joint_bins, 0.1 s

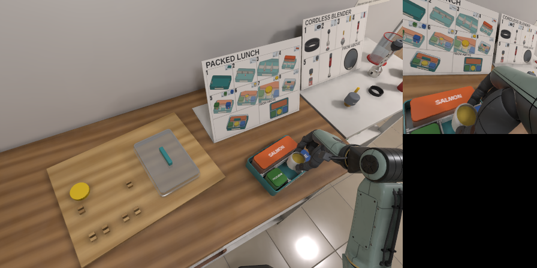R joints 4 -5 140 6 -95 19, 492 25 992, 8 26 -96, 97 -26 1, 26, tips 20 25 149, 20 85 150, 8 54 76, -13 52 67. Torso joints 685. Camera 142 408 1605, 58 -10 -80, -7 -99 8

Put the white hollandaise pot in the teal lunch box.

127 126 126 127 132 129 24 128 128 128 128 128 128 128 128 128 128 128 128 128
